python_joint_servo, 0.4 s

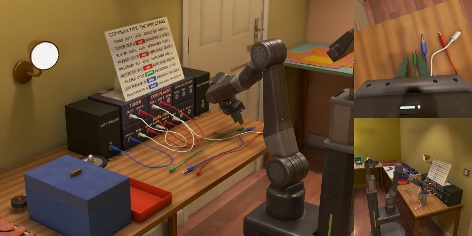R joints 13 23 98 -34 63 106, 437 -259 848, -11 -48 -87, -98 22 0, 21. Torso joints 242. Base. Camera -775 1728 1738, 58 -74 -35, -79 -62 -1
arm.servo_j([0.233, 0.402, 1.704, -0.589, 1.104, 1.845])
arm.gripper.move(0.021)
torso.move(0.242)
base.move(0.000, 0.000, 0.000)

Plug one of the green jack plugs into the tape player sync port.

arm.servo_j([0.235, 0.409, 1.703, -0.589, 1.108, 1.855])
